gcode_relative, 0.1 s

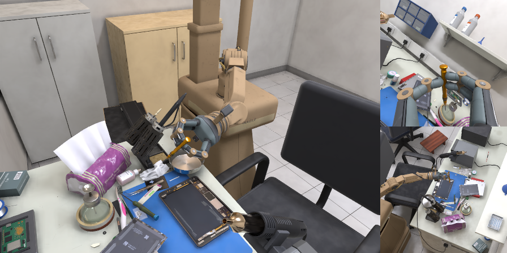R 488 -457 986, 39 -92 10, -76 -26 60, 2, tips 0 -8 107, 10 9 109, -10 9 110. Camera 892 -659 1337, -73 40 -55, 49 87 0

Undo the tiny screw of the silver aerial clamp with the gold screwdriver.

G91 G1 X-12.0 Y-4.7 Z-13.0 A2.8 B-5.3 C-2.9 S0.0
